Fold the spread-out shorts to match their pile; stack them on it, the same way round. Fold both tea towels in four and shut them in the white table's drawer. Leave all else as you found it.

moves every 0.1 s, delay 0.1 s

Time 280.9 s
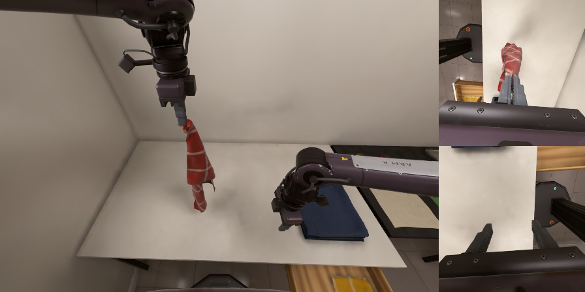C546 R554648303500600500501500400070e617552278 L475566336500600500500500600002e428492274 E500546

hold
hold
hold
hold
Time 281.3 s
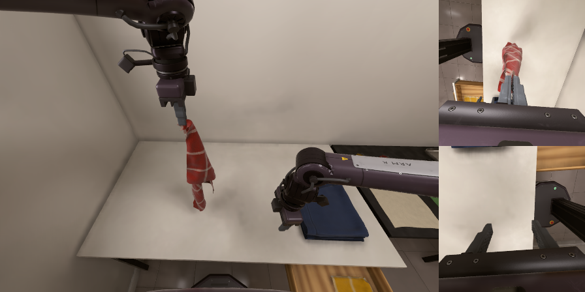C546 R554648303500600500501500400070e617552278 L475566336500600500500500600002e428492274 E500546

hold
hold
hold
hold
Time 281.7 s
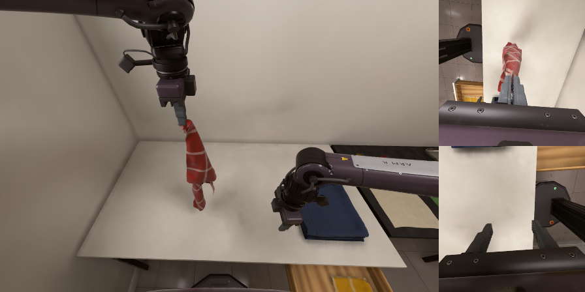C546 R554648303500600500501500400070e617552278 L475566336500600500500500600002e428492274 E500546

hold
hold
hold
hold
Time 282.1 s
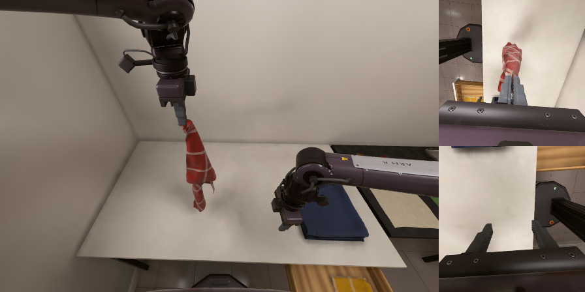C546 R554648303500600500501500400070e617552278 L475566336500600500500500600002e428492274 E500546

hold
hold
hold
hold
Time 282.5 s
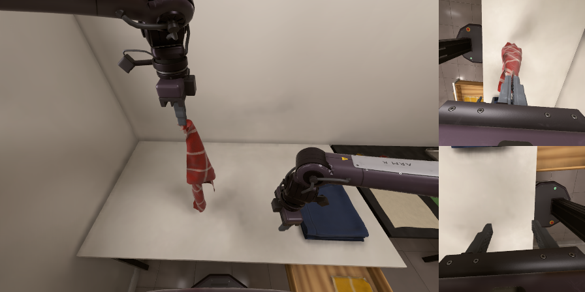C546 R554648303500600500501500400070e617552278 L475566336500600500500500600002e428492274 E500546

hold
hold
hold
hold
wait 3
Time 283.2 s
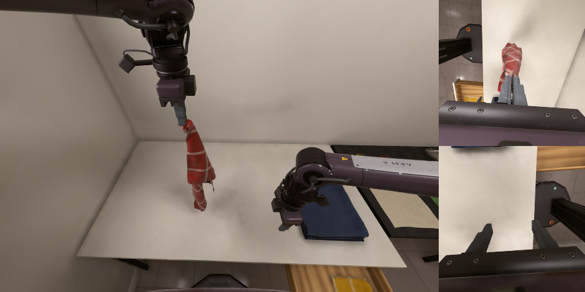C546 R554648303500600500501500400070e617552278 L475566336500600500500500600002e428492274 E500546

hold
hold
hold
hold
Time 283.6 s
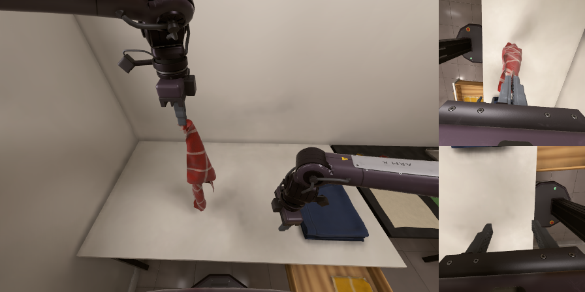C546 R554648303500600500501500400070e617552278 L475566336500600500500500600002e428492274 E500546

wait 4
R496498500501502502497 L500500500500497500500
R493497501503504504500 L501500501500494500500
R491496502505505506500 L502499501500491500500
R490494503506507507500 L503499501500489500500
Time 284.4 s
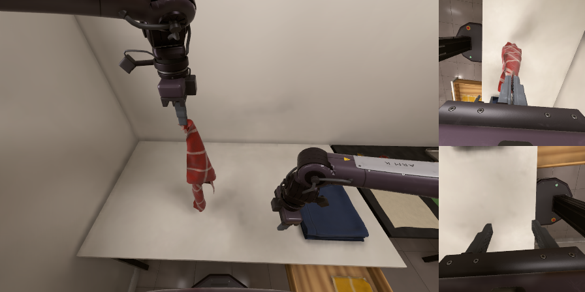C546 R553648304498600501499501400070e618552277 L476566336500600500497500600002e429492275 E500546

R489494503506508508497 L503499502500488500500e509501503
R488494503506507509497 L503500502500487500500e511498501
R488494504506507509497 L503499502501487500500
R488493504507508508497 L503499502501488500500
